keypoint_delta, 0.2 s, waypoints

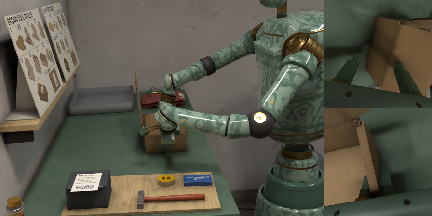R -50 617 1844, -36 93 -2, -7 0 100, 9. L -13 559 1522, -6 65 76, -3 -76 64, 65. Base. Camera 641, -1 28 96, 100 5 0

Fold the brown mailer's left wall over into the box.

R500500500499501508500501490 L497503531500485509500504500 B500500500
